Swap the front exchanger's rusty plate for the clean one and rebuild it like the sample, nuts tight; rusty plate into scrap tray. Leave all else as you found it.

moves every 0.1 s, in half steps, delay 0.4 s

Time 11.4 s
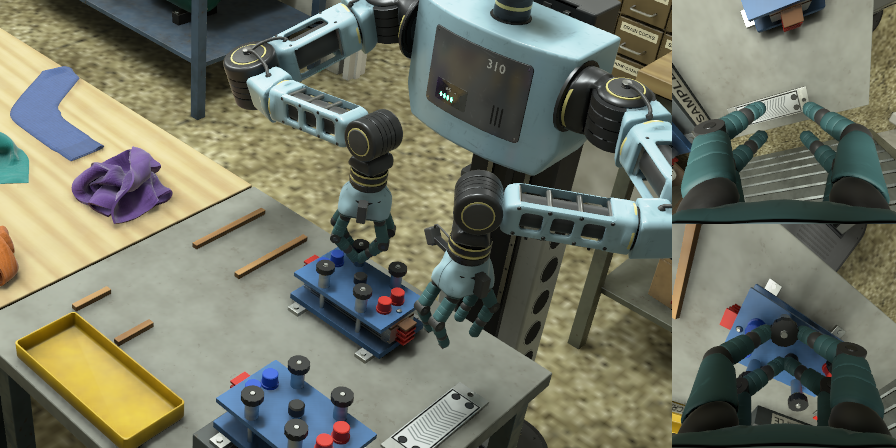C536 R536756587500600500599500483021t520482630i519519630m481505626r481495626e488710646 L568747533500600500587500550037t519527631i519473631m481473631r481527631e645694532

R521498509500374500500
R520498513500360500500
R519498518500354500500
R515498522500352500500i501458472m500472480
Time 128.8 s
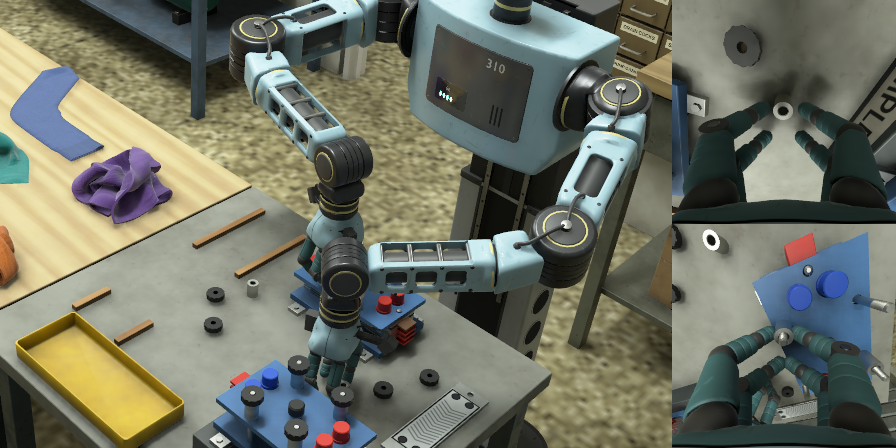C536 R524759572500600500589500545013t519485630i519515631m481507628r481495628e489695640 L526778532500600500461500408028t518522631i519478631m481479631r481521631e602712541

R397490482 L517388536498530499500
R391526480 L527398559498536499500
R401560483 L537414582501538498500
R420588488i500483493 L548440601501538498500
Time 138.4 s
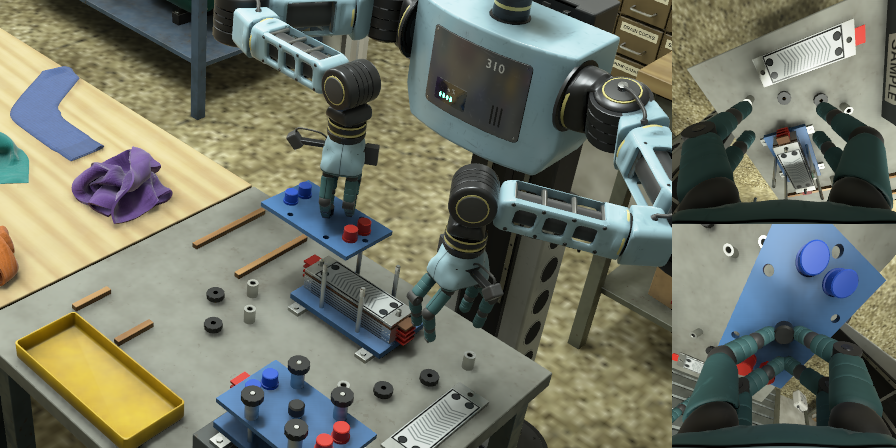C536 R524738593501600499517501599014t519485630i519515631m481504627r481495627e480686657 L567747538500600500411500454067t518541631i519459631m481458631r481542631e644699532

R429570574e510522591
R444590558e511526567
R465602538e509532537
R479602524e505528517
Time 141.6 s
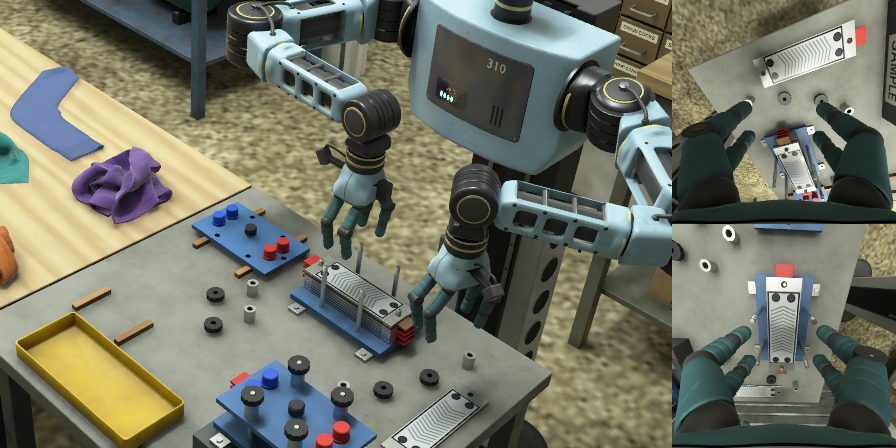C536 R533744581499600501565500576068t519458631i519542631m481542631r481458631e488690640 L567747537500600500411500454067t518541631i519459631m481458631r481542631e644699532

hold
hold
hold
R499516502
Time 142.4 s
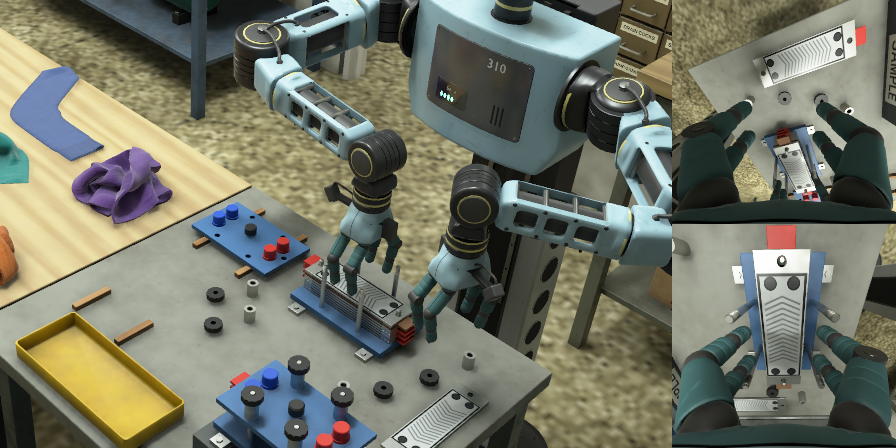C536 R537759578500600500568500573068t519458631i519542631m481542631r481458631e491697638 L567747537500600500411500454067t518541631i519459631m481458631r481542631e644699532

hold
hold
Rt500506500i500494500m500494500r500506500
Rt500502500i500497500m500498500r500503500
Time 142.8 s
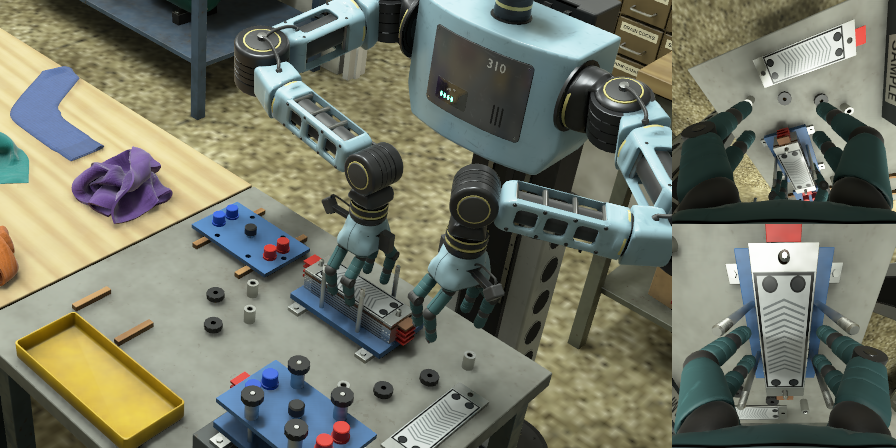C536 R537766577500600500568500573068t519458631i519542631m481542631r481458631e491700638 L567747537500600500411500454067t518541631i519459631m481458631r481542631e644699532

Rt500505500i500492500m500492500r500508500
Rt500505500i500495500m500495500r500505500
Ri500495500r500505500
Rt500505500i500501500m500500499r500500499
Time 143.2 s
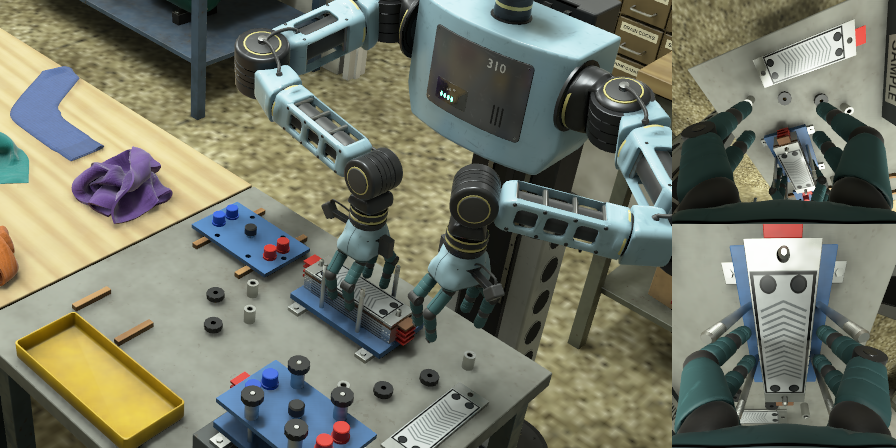C536 R537767577500600500568500573066t519459631i519541631m481541631r481459631e491700638 L567747537500600500411500454067t518541631i519459631m481458631r481542631e644699532

Rt500502499i500495499m500495499r500505499
Rt500505499i500489499m500489499r500510499
Rt500508498i500483497m500484498r500515498
Ri500485498
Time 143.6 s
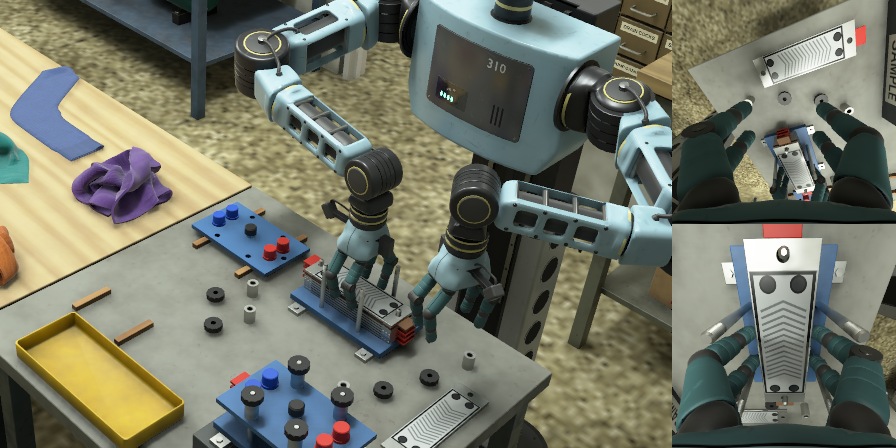C536 R537767577500600500568500573056t519465631i519537631m481537631r481464631e491700638 L567747537500600500411500454067t518541631i519459631m481458631r481542631e644699532

Rt500508499m500486498
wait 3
R500496503
R500486503
R500470503
R500440503
R498412503e493456502
R494394508e492444504
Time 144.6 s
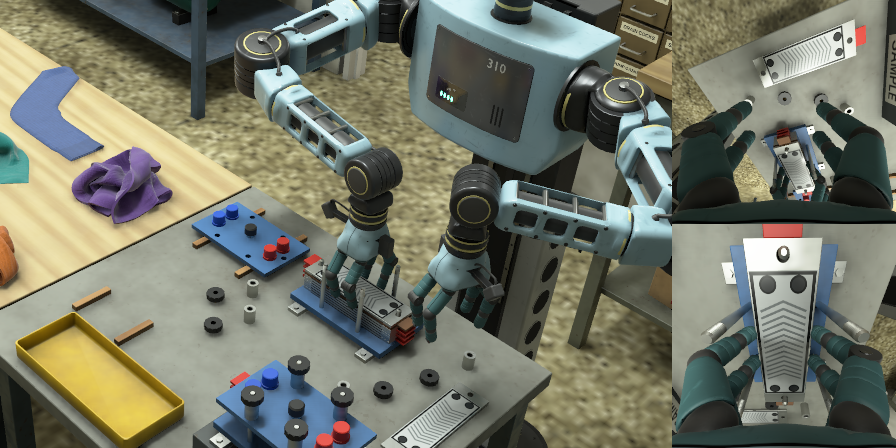C536 R537767577500600500568500573053t519465631i519535631m481535631r481465631e491700638 L567747537500600500411500454067t518541631i519459631m481458631r481542631e644699532

R485394519e485450516 L498498506
R460424547e467468548 L489498517498498499500
R435462576e453482583 L476496534498492499500
R416494594 L456494562500486500500
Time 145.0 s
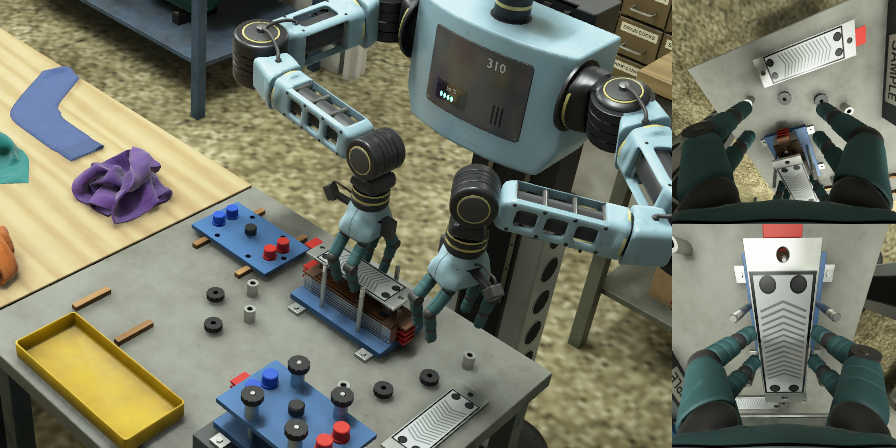C536 R536756577500600499568500573053t519465631i519535631m481535631r481465631e490696638 L567747537500600500411500454067t518541631i519459631m481458631r481542631e644699532

R410506602 L439492584500480500500
R410510602 L429490597500478500500
R411512603 L425492602500476500500e394506506
R411512603 L424492603500474500500e392502512
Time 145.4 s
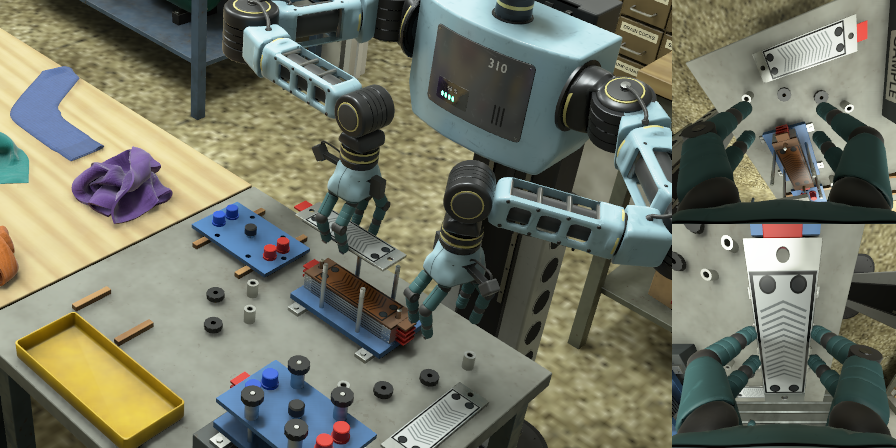C536 R529744585500600499568501573053t519465631i519535631m481535631r481465631e485689646 L565747541500600500412500452067t518541631i519459631m481458631r481542631e641699532

R412512602 L424494603500474500500
R414512600 L424496603502474501500
R417512595 L429506597502476501500
R430510580 L450540570500482503500
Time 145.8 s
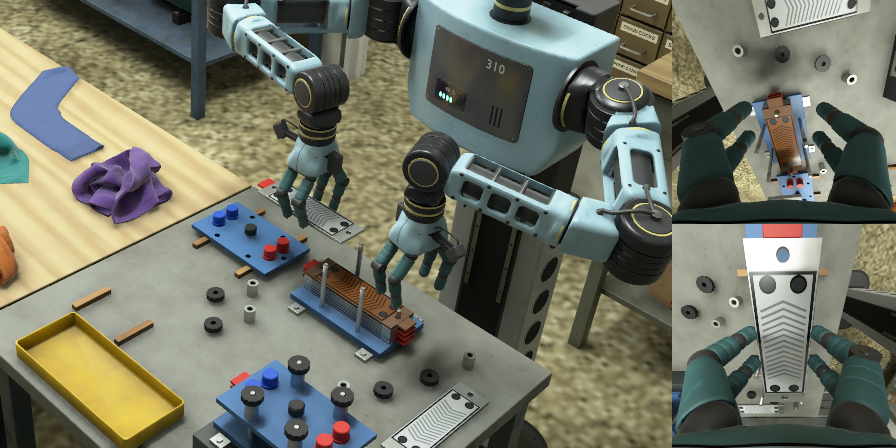C536 R515746600500600499568501573053t519465631i519535631m481535631r481465631e477690668 L554746555500600500419500442067t518541631i519459631m481458631r481542631e626701531

R449506562 L475574539
R473504535 L494584513
R492500514 L503570502
L504542498
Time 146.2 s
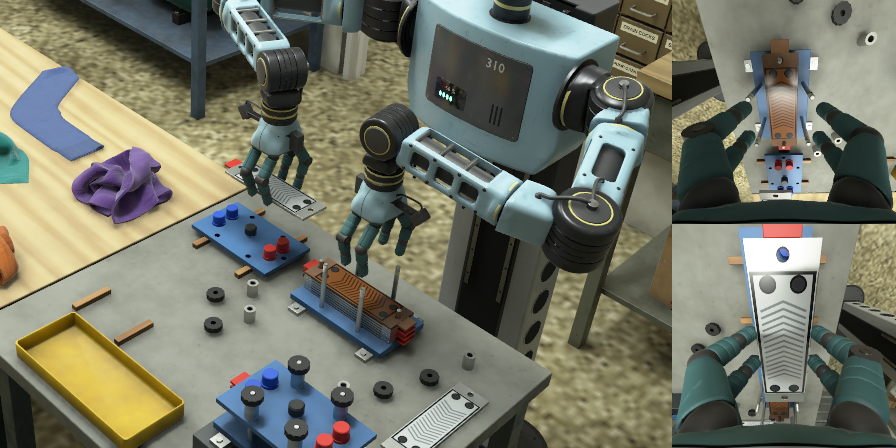C536 R500748618501600499568500573053t519465631i519535631m481535631r481465631e477691691 L540746572501600500429501430067t518541631i519459631m481458631r481542631e606702536

hold
L503504500500500500500
hold
hold
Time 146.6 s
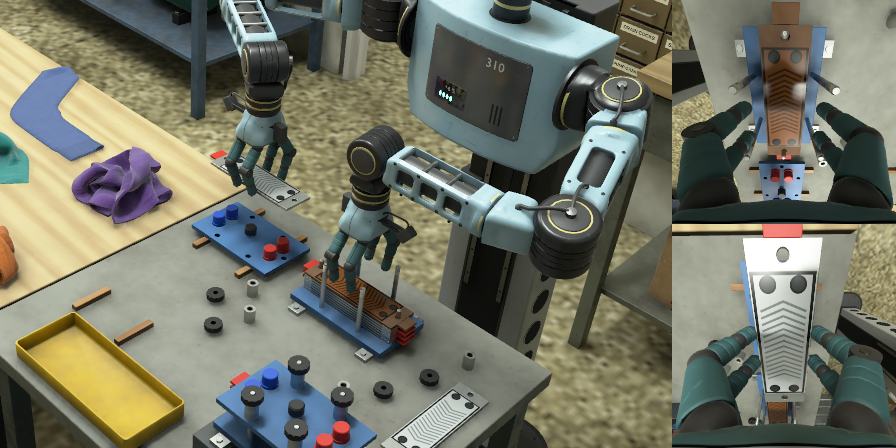C536 R493749625501600499568500573053t519465631i519535631m481535631r481465631e479691701 L537759578500600500432500427067t518542631i519459631m481458631r481542631e602707539

L503498500
hold
R504498498 L503498500
R505498497 L502498497
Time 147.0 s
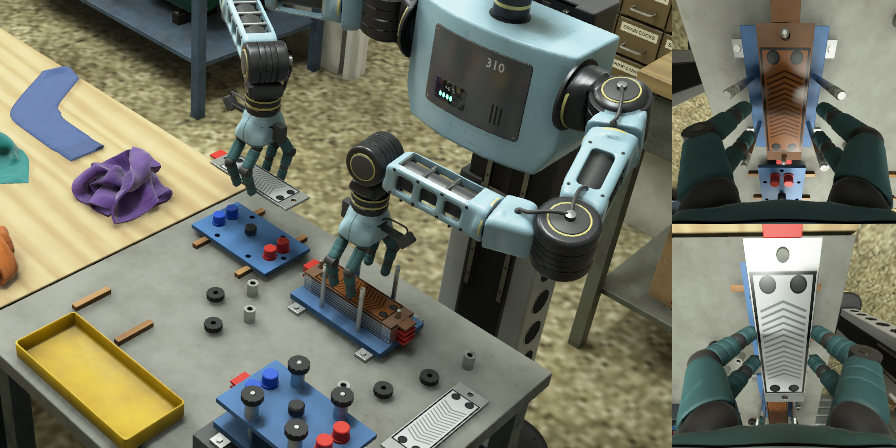C536 R492749626500600500568500573053t519465631i519535631m481535631r481465631e480691701 L537761578500600500432500427067t518542631i519459631m481458631r481542631e603708539

hold
hold
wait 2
L504516501
L506534502
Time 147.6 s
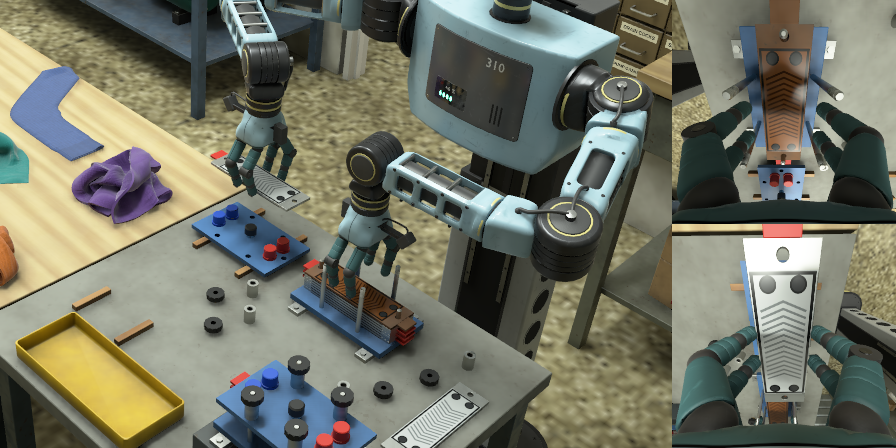C536 R493749625500600500568500573053t519465631i519535631m481535631r481465631e479691701 L537760577500600500432500427067t518542631i519459631m481458631r481542631e603708539

L504544501
L504542501
L502526501
L503512502
hold
